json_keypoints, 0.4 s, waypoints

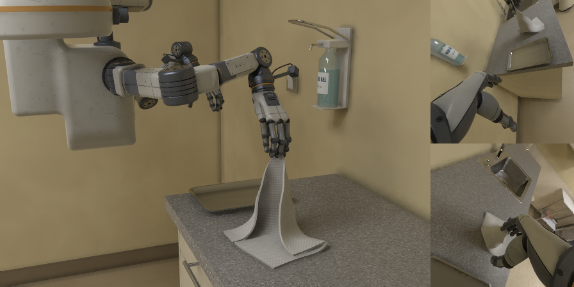R 395 -411 219, -2 15 -99, 5 -99 -15, 65, tips 15 7 124, 21 87 125, 4 87 125, -12 88 122, -27 89 109. L 370 119 233, 1 0 -100, -52 85 -1, 96, tips 15 12 123, 21 -106 124, 4 -106 125, -13 -107 122, -28 -104 102. Camera -112 -1451 532, 31 92 -26, 95 -32 -1
{"right": {"points": [397.0, -428.1, 337.3, 392.7, -368.5, 224.8, 396.8, -452.5, 212.4], "thumb": [14.7, 6.7, 124.4], "index": [20.9, 86.6, 125.2], "middle": [3.9, 86.8, 125.3], "ring": [-12.5, 87.6, 121.7], "little": [-27.2, 89.3, 109.2]}, "left": {"points": [368.6, 119.2, 353.1, 339.2, 168.4, 232.7, 400.0, 69.7, 233.4], "thumb": [15.1, 12.0, 123.1], "index": [21.1, -105.7, 124.2], "middle": [4.0, -106.2, 125.3], "ring": [-12.5, -106.9, 121.5], "little": [-28.1, -104.4, 102.2]}}

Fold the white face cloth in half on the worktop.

{"right": {"points": [397.0, -428.1, 364.8, 392.8, -368.7, 252.3, 396.9, -452.5, 239.8], "thumb": [14.6, 6.6, 124.3], "index": [20.6, 87.0, 125.1], "middle": [4.3, 86.5, 125.3], "ring": [-12.5, 87.8, 121.7], "little": [-27.1, 89.3, 109.3]}, "left": {"points": [368.7, 119.2, 380.3, 339.4, 168.4, 259.9, 400.2, 69.6, 260.6]}}
